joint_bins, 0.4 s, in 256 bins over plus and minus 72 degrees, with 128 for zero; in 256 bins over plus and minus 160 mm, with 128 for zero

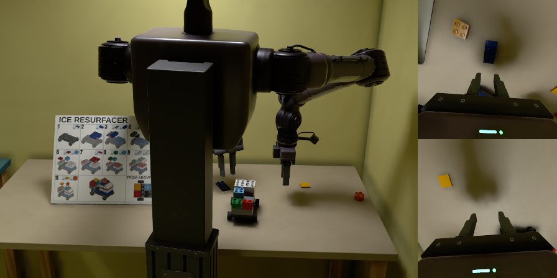R joints 85 47 -116 106 -62 -12 47, 407 -211 84, 0 0 -100, -98 -18 0, 50. L joints 80 11 -110 81 -64 2 20, 427 -11 77, -12 -10 -99, 63 -78 0, 29. Torso joints 811. Base. Camera -1221 -322 852, 91 21 -36, 22 -97 0

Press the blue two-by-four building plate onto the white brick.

127 118 126 90 133 145 100 115 129 124 121 122 130 120 122 67 127 128 128 128
